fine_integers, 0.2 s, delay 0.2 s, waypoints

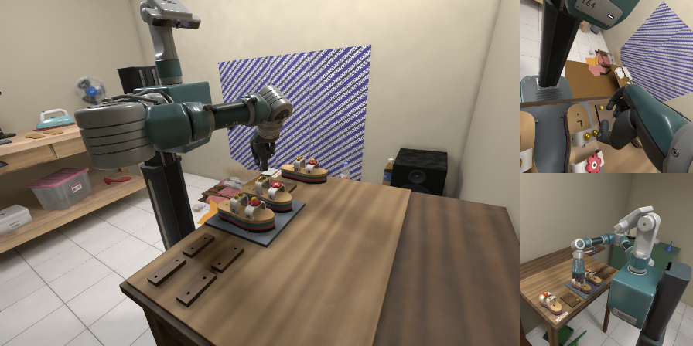R 372 -41 112, -1 2 -100, -67 74 3, 11, tips 17 29 106, 18 66 108, 6 43 74, -10 40 66, -21 39 59. Base. Camera 698 -644 390, -44 81 -39, 89 45 -9
37227,-4140,11184,11358,-29255,-410,1053,1734,2894,10645,1769,6559,10812,630,4334,7441,-970,4042,6631,-2088,3949,5915,0,0,0

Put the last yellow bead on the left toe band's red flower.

34758,1893,5184,10462,-29599,-770,1089,1753,2771,10713,1688,6691,10871,551,4336,7400,-980,4085,6602,-2062,3948,5914,1,-12,-7
